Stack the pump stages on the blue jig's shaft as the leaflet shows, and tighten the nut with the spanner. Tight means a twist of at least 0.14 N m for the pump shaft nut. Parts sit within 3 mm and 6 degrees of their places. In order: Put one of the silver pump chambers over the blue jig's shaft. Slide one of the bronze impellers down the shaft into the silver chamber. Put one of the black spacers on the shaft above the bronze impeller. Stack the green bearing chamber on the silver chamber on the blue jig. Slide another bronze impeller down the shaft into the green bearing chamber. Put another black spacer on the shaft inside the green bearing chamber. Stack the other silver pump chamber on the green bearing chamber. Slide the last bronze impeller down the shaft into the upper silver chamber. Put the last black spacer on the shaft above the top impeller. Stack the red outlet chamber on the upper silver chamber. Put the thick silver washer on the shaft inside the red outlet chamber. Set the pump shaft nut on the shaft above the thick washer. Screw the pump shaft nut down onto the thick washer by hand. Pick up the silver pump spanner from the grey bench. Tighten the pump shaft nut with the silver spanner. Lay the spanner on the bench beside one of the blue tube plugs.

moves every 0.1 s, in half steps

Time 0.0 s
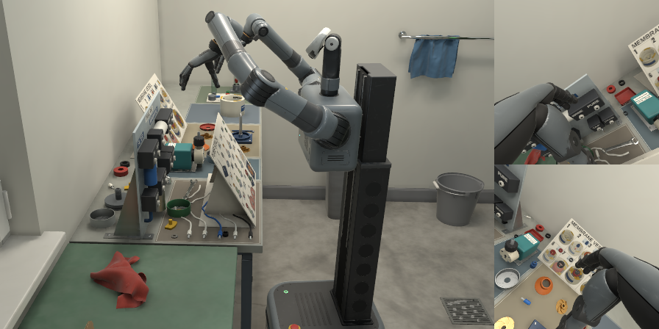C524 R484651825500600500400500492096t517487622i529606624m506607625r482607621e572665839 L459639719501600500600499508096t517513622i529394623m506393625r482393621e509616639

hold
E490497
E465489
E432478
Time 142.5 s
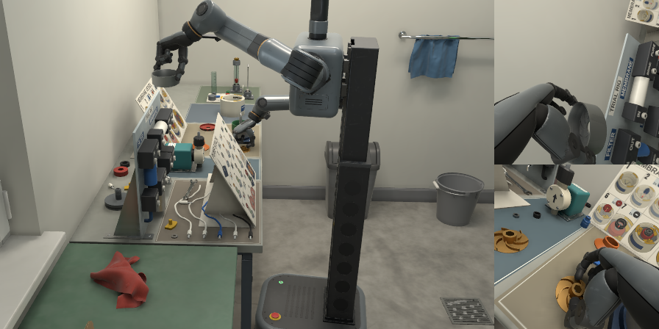C524 R496737814503598483402500483017t517523607i526569609m506544575r487540567e602673806 L439612657474591467586506449051t517498624i528405625m506455563r486457556e536593601

hold
Rt500503500i500498500
Rt500505500i500495500
hold
Ri500495500
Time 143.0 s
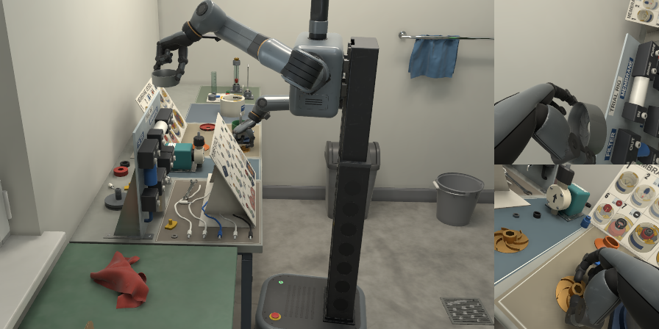C524 R496737814503598483402500483010t517527607i526565609m506544575r487540567e602673806 L439612657474591467586506449051t517498624i528405625m506455563r486457556e536593601

Rt500502500i500495500
Ri500495500
Rt500502500i500495500
Rt500499500i500499500
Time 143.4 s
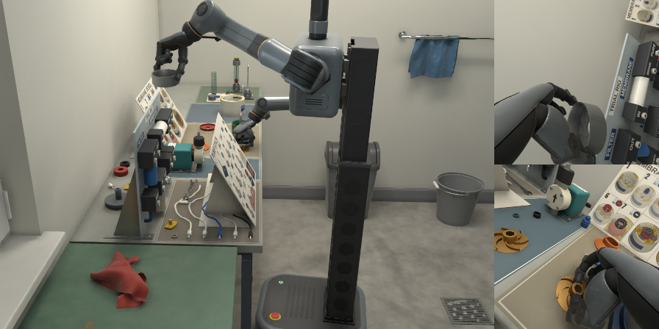C524 R496737814503598483402500483007t517528608i525560609m506544575r487540567e602673806 L439612657474591467586506449051t517498624i528405625m506455563r486457556e536593601

Rt500502499i500498498m500500499r500500498
Rt501506498i500495497m500500497r500500497
Rt501507497r500500497
Rt501507498i500493497m500500497r500500497
Rt501507498m500500497r500500497
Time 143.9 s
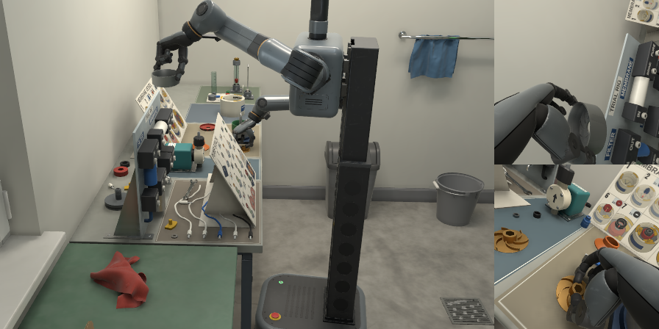C524 R496737814503598483402500483006t517529607i525560608m506544572r487540564e602673806 L439612657474591467586506449051t517498624i528405625m506455563r486457556e536593601

Rm500500497r500500497
Ri499493497m500500497r500500497
Rm500500497r500500497
R500488500
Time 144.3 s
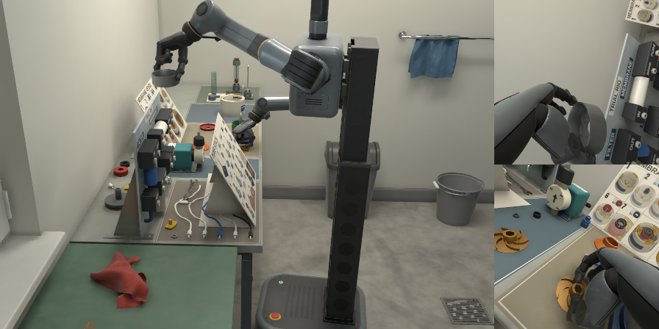C524 R496737814503598483402500483006t517529607i525560609m506544568r487540561e602673806 L439612657474591467586506449051t517498624i528405625m506455563r486457556e536593601

R500474500t501508497m500500497r500501497
R500458503
R500442503
R500420506m500501498r500501499
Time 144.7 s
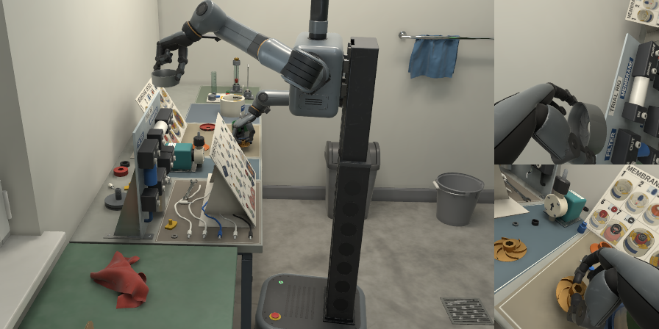C524 R496729815503599483402500483006t517530607i525560609m506544565r487541557e604671807 L439612657474591467586506449051t517498624i528405625m506455563r486457556e536593601

R498402513e506486519
R497394527e497486527
R494392542
R490408567
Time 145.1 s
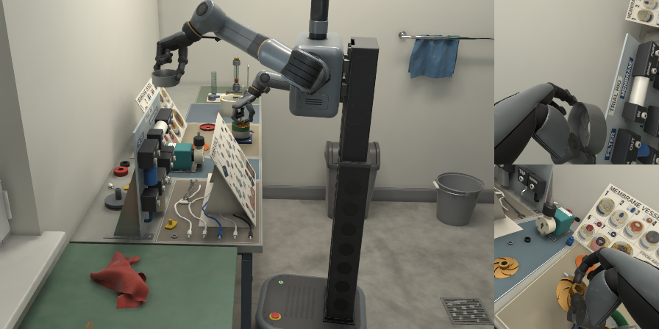C524 R495709819503599483402500483006t517530607i525560609m506545564r487542557e604668814 L439612657474591467586506449051t517498624i528405625m506455563r486457556e536593601

R489430590500498500500
R487460607
R486486614
R486504608
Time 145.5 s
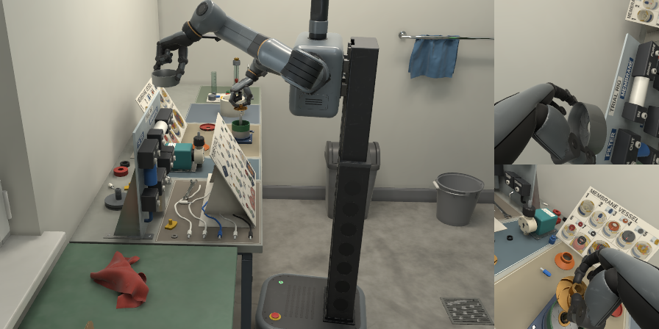C524 R492696842504599483402501482006t517530607i525560609m506545564r487542557e596664824 L439612657474591467586506449051t517498624i528405625m506455563r486457556e536593601

R490512591500500500500
R493514562
R496516532
R499510511
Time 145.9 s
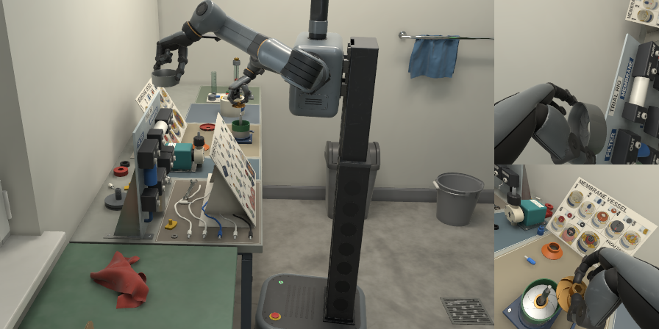C524 R490699856504598483402500481006t517530607i525560609m506545564r487542557e590663829 L439612657474591467586506449051t517498624i528405625m506455563r486457556e536593601

hold
hold
hold
R505502488
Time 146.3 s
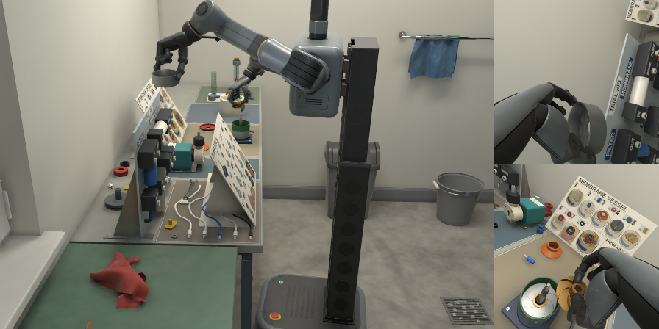C524 R490700857504599483402501482006t517530607i525560609m506545564r487542557e589663829 L439612657474591467586506449051t517498624i528405625m506455563r486457556e536593601

R509504474500502500500
R511504458498504501500
R515504450498504501500
R513512460498504501500
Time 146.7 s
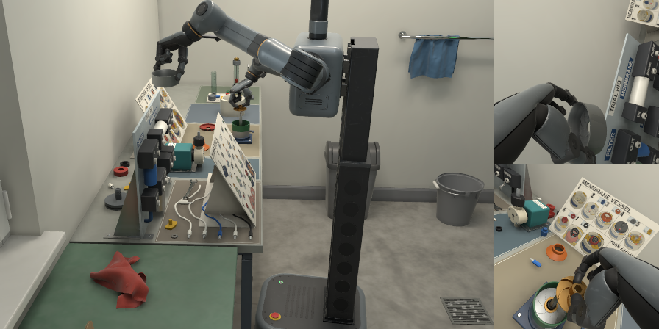C524 R492701849503598483401500484006t517530607i525560609m506545564r487542557e595664825 L439612657474591467586506449051t517498624i528405625m506455563r486457556e536593601

R507522478
R502526490
R500524500t502507498i499492496r500501500
R501520502
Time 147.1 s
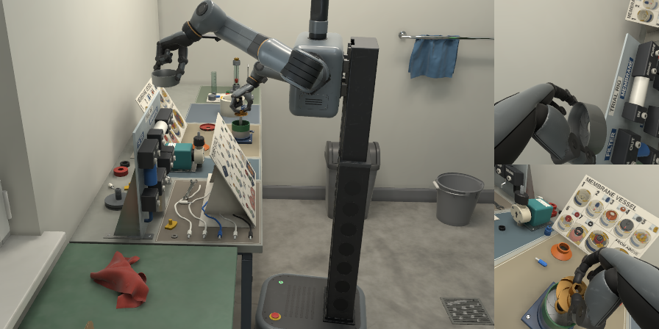C524 R493706846502598482401500485006t517530607i525560609m506545564r486542557e596666822 L439612657474591467586506449051t517498624i528405625m506455563r486457556e536593601

R500516500
R502514499
R502516499
R502520499
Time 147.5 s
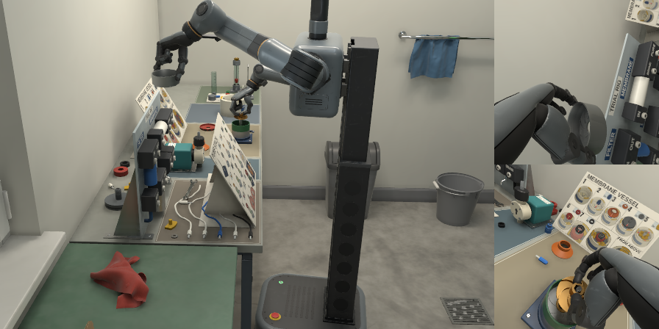C524 R493709846502598482401499485006t517530607i525560609m506545564r486543557e596667821 L439612657474591467586506449051t517498624i528405625m506455563r486457556e536593601

R503524500
R503530500
R503536500
R503536500
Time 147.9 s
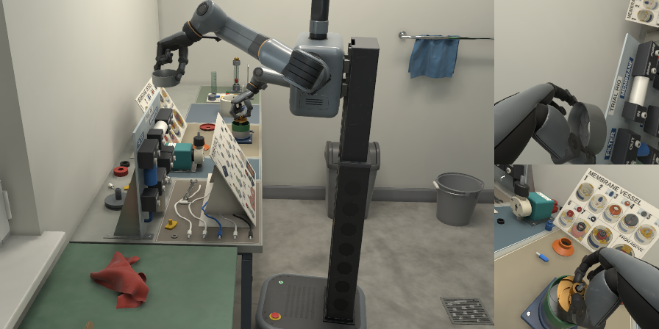C524 R493713846502598483401499485006t517530607i525560609m506545564r486543557e595667821 L439612657474591467586506449051t517498624i528405625m506455563r486457556e536593601

R504534499
R504524499
hold
hold
R502506499
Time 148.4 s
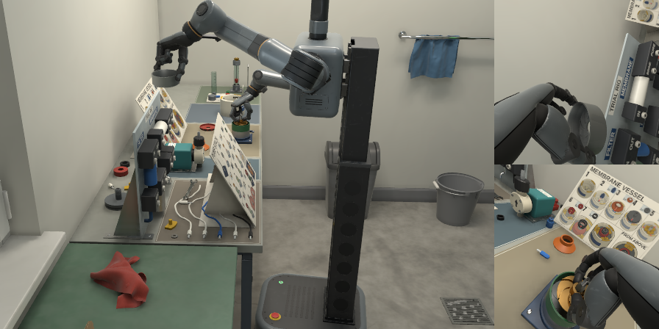C524 R493716846502598482401499485006t517530607i525560609m506545564r486543557e595668820 L439612657474591467586506449051t517498624i528405625m506455563r486457556e536593601

R502502499t502505499i500494497
R502502499500500500500t501502500i500498499
Rt500499500i500501500
Rt500498500
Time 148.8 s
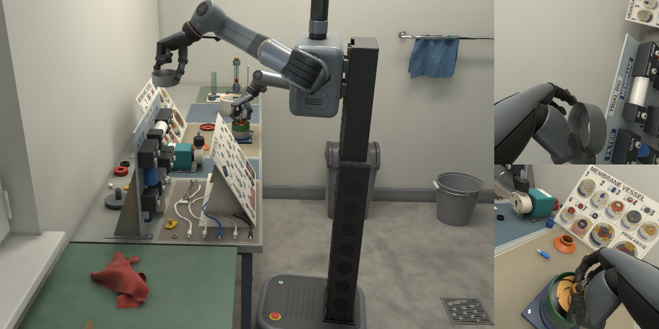C524 R493716846502598482401499485006t517529607i525560609m506545564r486543557e595668820 L439612657474591467586506449051t517498624i528405625m506455563r486457556e536593601

Rt500497500i500502500
Rt500497500i500503500
Rt500495500i500507500m500500502r500499501
Rt501495501i501508500m500499505r500499505
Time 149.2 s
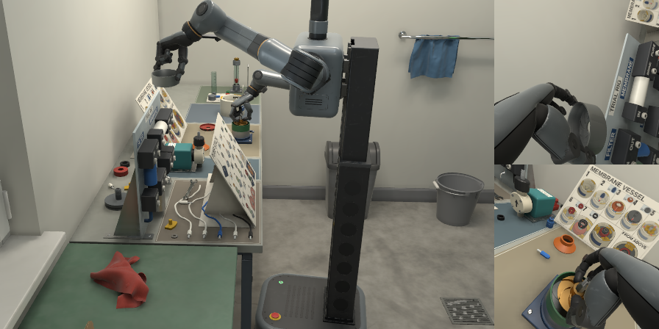C524 R493716845502598482401499485011t517526606i525563609m506545564r486543557e595668820 L439612657474591467586506449051t517498624i528405625m506455563r486457556e536593601

Rt501495501i501507500m500500506r500497507
Ri501505500m500500506r500498507
R500500500t500500501i500501500m500500507r500499506
R500496500i500498500r500500503
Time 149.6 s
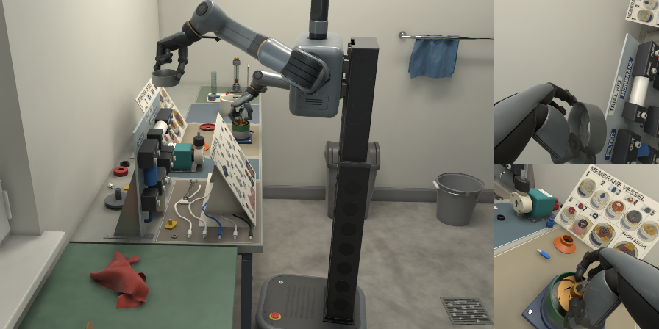C524 R493716845502598482401499485018t517522607i526570608m506544572r487540565e595668820 L439612657474591467586506449051t517498624i528405625m506455563r486457556e536593601

R500488500t500505500i499494499m500499500r500500499
R498476501t501508498i500492498m500500497r500500497
R500468500t501508498i500493498
R500474500t500499500i500503501m500500503r500500502
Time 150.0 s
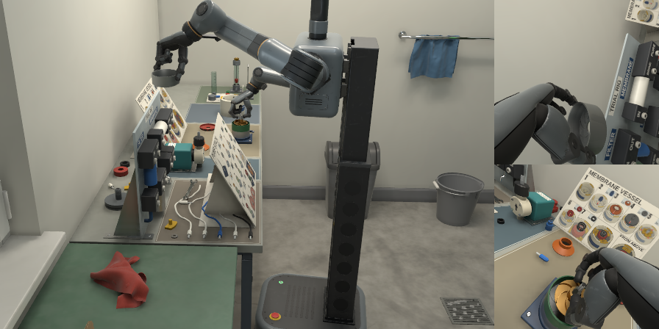C524 R493712845502598482401499485008t518529606i525563607m506544571r487540564e596667821 L439612657474591467586506449051t517498624i528405625m506455563r486457556e536593601

R500482500
Rm500500503r500500503
hold
R501500502
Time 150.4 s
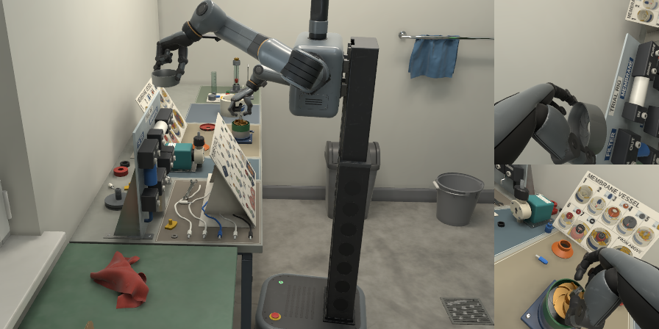C524 R493710845502598482401499485014t517525607i526568609m506544575r487540567e596667821 L439612657474591467586506449051t517498624i528405625m506455563r486457556e536593601

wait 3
Rt500499502i500501503
Rt499494508i500509510
Rt500483515i502522516
Rt500469513i503530512
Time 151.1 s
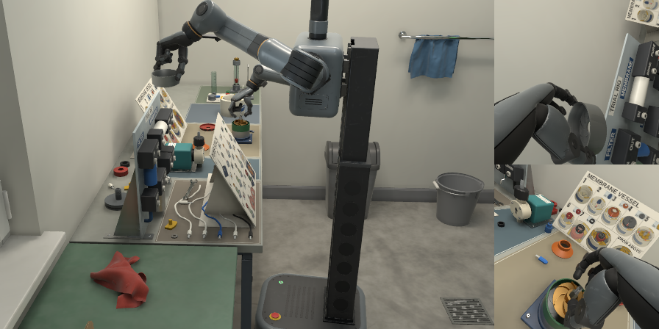C524 R493710845502598482401499485020t517522612i526573616m506544575r487540567e596667821 L439612657474591467586506449051t517498624i528405625m506455563r486457556e536593601

Rt500469507i502525505
hold
hold
Rt500497499i500503499
hold
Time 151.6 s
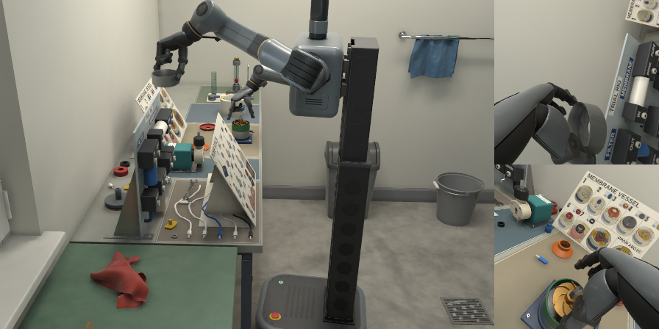C524 R493710845502598482401499485069t517488622i529603624m506544575r487540567e596667821 L439612657474591467586506449051t517498624i528405625m506455563r486457556e536593601

hold
hold
hold
R502500506502500496500t500509502i499492502
R505500509503500492500t501515502i499487502
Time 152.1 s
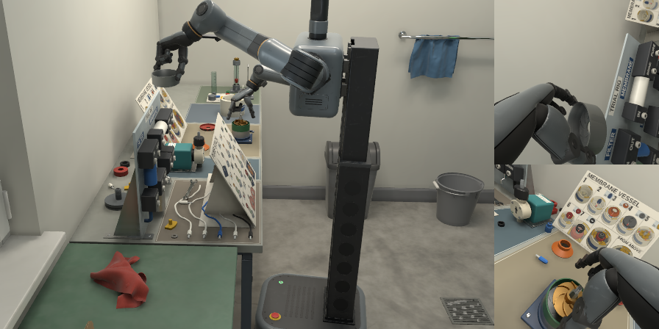C524 R493710846503598483401501485068t517489622i529604624m506544575r487540567e596666822 L439612657474591467586506449051t517498624i528405625m506455563r486457556e536593601

Rt500517501i498485501
Rt500512500i499489499
Rt500511500i499491500
Rt500512500i499489500
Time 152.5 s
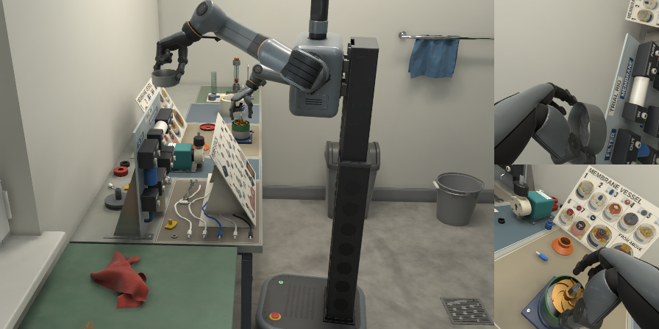C524 R493710847506599484401503485042t517507624i527587625m506544575r487540567e595666823 L439612657474591467586506449051t517498624i528405625m506455563r486457556e536593601

Rt500515500i499488500
Ri499489500
Rt500508500i500495500
Rt500501500i500495500
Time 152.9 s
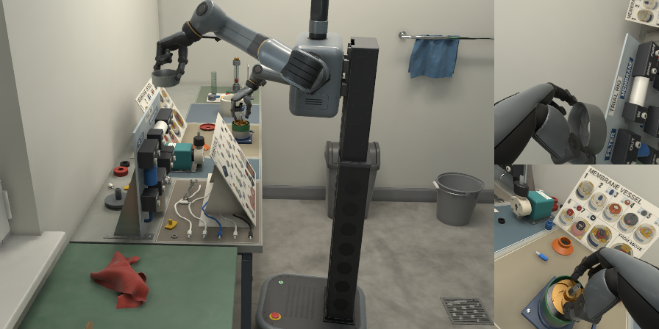C524 R493710847506599484401503485021t517521624i526574625m506544575r487540567e595666823 L439612657474591467586506449051t517498624i528405625m506455563r486457556e536593601

Rt500501500i500495500
Ri500495499
Rt501510498i499488497m500500498r500500498
Rt500502500i500497500m500501500r500501500
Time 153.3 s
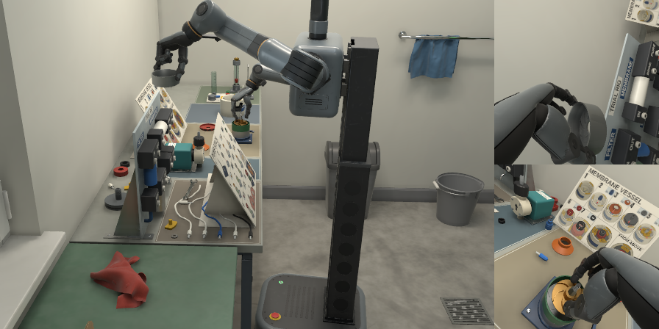C524 R493710847506599484401503485016t517523623i525567624m506544574r487540566e595666823 L439612657474591467586506449051t517498624i528405625m506455563r486457556e536593601

Rt500507499i499493499m500500498r500500498
Rt499496501i500506502m500500501r500500501
hold
hold
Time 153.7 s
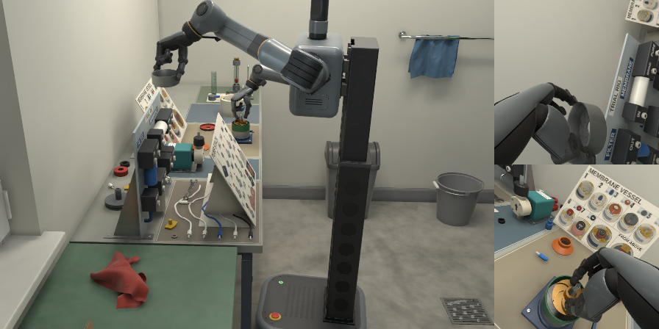C524 R493710847506599484401503485014t517525623i525567625m506544574r487540566e595666823 L439612657474591467586506449051t517498624i528405625m506455563r486457556e536593601

Rt500498500i500502500
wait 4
R500502500
R500508500500500497500
R501512502
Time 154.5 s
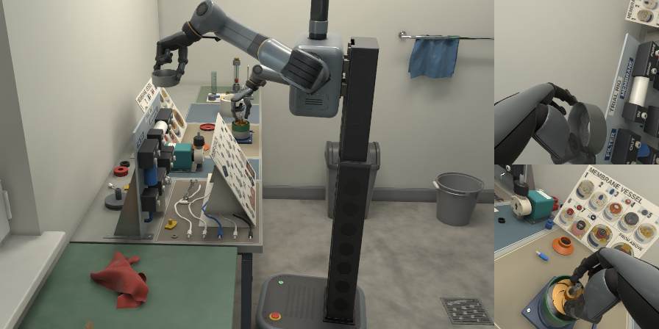C524 R493710847506599484401503485017t517523624i526569625m506544575r487540567e595666823 L439612657474591467586506449051t517498624i528405625m506455563r486457556e536593601

R501512502
R500514500
R500514500
R503518500
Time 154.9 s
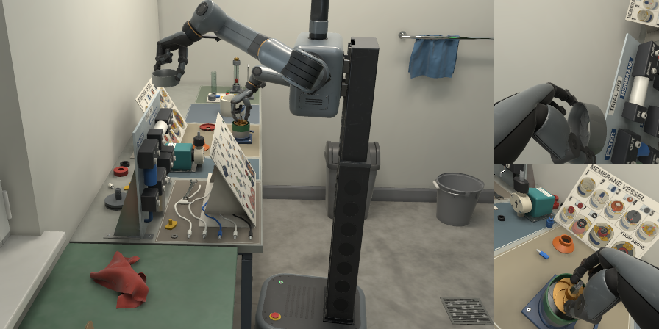C524 R493712847506599484401504485017t517522624i525568625m506544575r487540567e595666823 L439612657474591467586506449051t517498624i528405625m506455563r486457556e536593601

R501524502i500502500
R501526502
R503524500
R503522500t500501500
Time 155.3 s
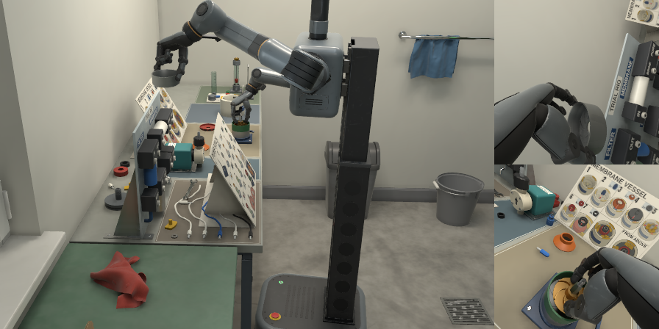C524 R493715847506599484401504485017t517522623i525569624m506544575r487540567e594667822 L439612657474591467586506449051t517498624i528405625m506455563r486457556e536593601

R503524500i500502501
R503524500i500502501
R503524500
R501524502t500501500
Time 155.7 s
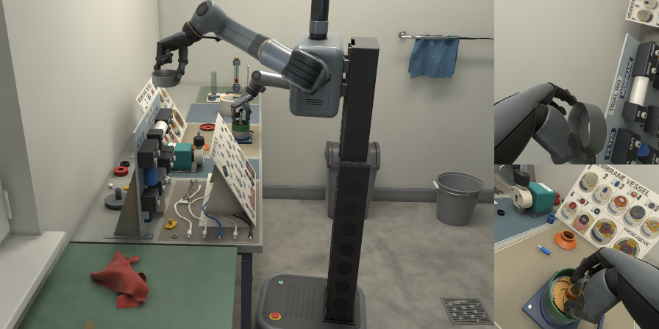C524 R493718847506599484401504485017t517523623i526569625m506544575r487540567e594667822 L439612657474591467586506449051t517498624i528405625m506455563r486457556e536593601

R501524502i500502500
R503524500i500503501
R503530500
R503532500i500504501
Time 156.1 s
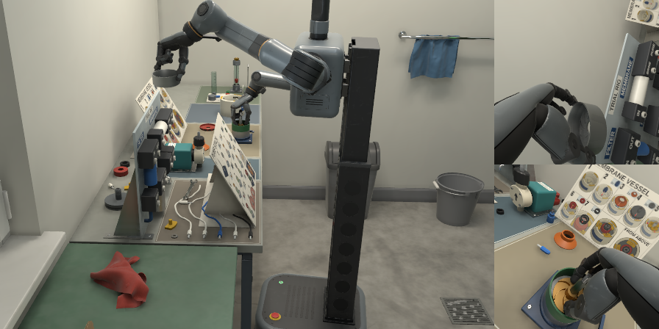C524 R493718847506599485401503485018t517522624i525568624m506544575r487540567e594668822 L439612656474591467586506449051t517498624i528405625m506455563r486457556e536593601

R504534502
R506536500t500503500
R506538500i500506501
Rt500504500i500506502
hold
Rt500505500i500501501
Rt501509498i500496499m500500498r500500498
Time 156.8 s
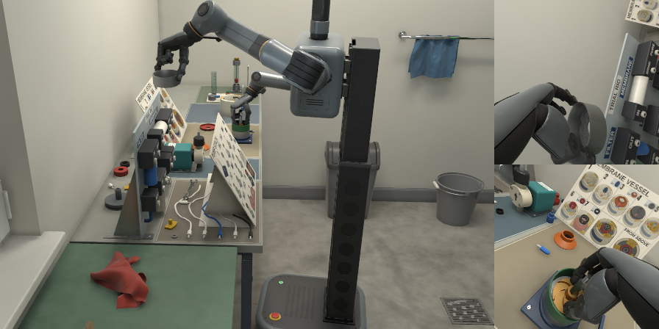C524 R493718847505599485401503485018t517521624i525567624m506544575r487540567e594668822 L439612656474591467586506449051t517498624i528405625m506455563r486457556e536593601

Rm500500497r500500497
Rt501507499i500498500
Rt501509499i500497500m500500497r500500497
Rt501511498i500494499m500500497r500500497
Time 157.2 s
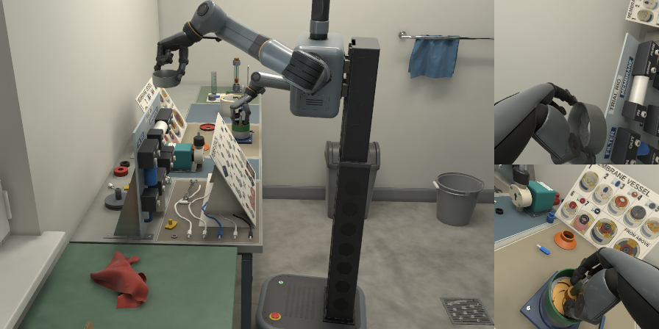C524 R492718846505599485401503485015t517523623i525566624m506544571r487540563e593668822 L439612656474591467586506449051t517498624i528405625m506455563r486457556e536593601

Rm500500497
R510538502t500508499i500496500m500500497r500500497
R511538501t500505500i500499501m500500497
Rt500503500i500500501m500500497r500501497
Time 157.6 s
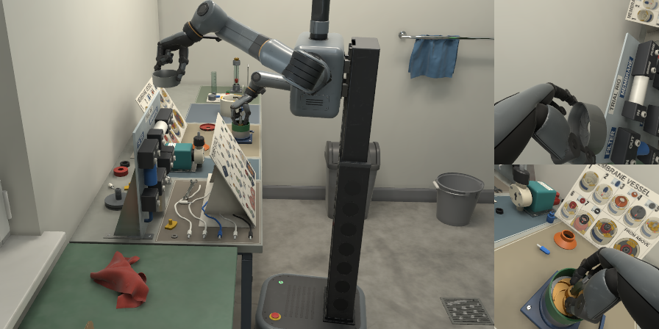C524 R493719847505599485401503485010t518527622i525563623m506544568r487540560e594668822 L439612656474591467586506449051t517498624i528405625m506455563r486457556e536593601

R511540501t499501501i500501501r500501499
Rt499499501i500502501m500501500r500501500
R511542501i500503501m500500502r500500502
Ri500502501m500500503r500500503
Ri500502501m500499504r500499503
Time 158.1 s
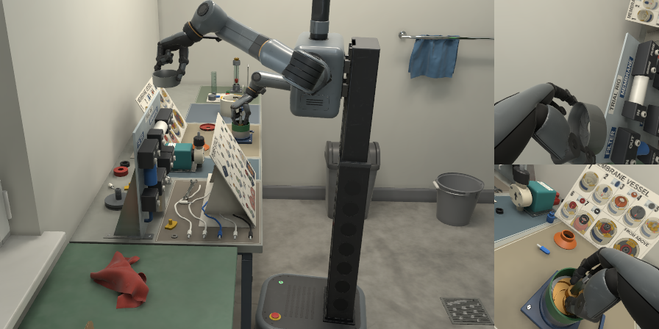C524 R493719847505599485401503485009t518528622i525564623m506544568r487541560e594668822 L439612656474591467586506449051t517498624i528405625m506455563r486457556e536593601

Rt499498501r500499503
Rt499497501i500503502m500500503
Rr500500502
Rm500500502
Ri500503501
R511542501r500500501
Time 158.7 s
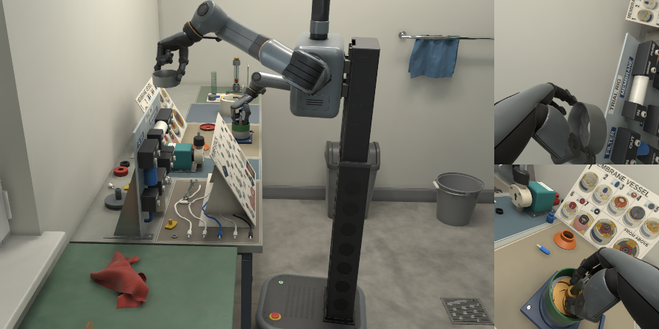C524 R493718847505599485401502485009t518528623i525564624m506544572r487541564e594668822 L439612656474591467586506449051t517498624i528405625m506455563r486457556e536593601

Rm500500501
Rt499496501i500505501r500500501
hold
R500504506499500498500
R505500503497500497500t499495501i500505502m500500501r500500501
R506494500t499496500i500504501
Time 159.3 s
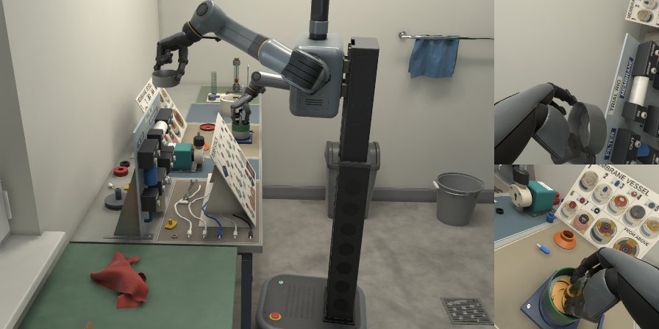C524 R493718847506599484401504485014t517525623i525568624m506544573r487541565e594667822 L439612657474591467586506449051t517498624i528405625m506455563r486457556e536593601

R507486496t500497500m500500502r500500502
R502468496m500500501
R500444500r500500501
R498430501
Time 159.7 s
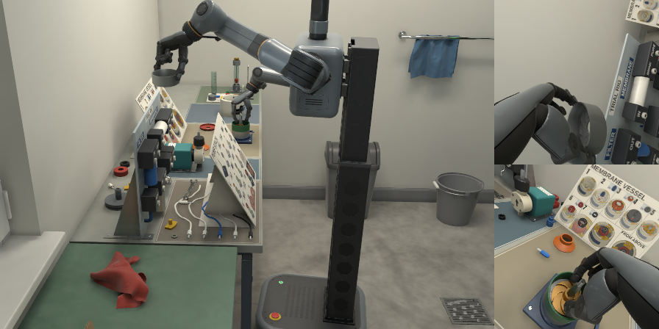C524 R494713846506599484401504485018t517523623i526570625m506544575r487541567e596666823 L439612657474591467586506449051t517498624i528405625m506455563r486457556e536593601

R498426504
R498438501
R500456500
R500476500
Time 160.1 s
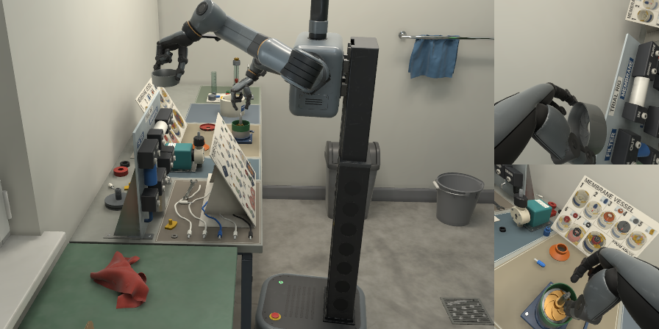C524 R494699847506599484401504485018t517522623i526570625m506544575r487541567e596663826 L439612657474591467586506449051t517498624i528405625m506455563r486457556e536593601

R500490500
hold
hold
R501502502
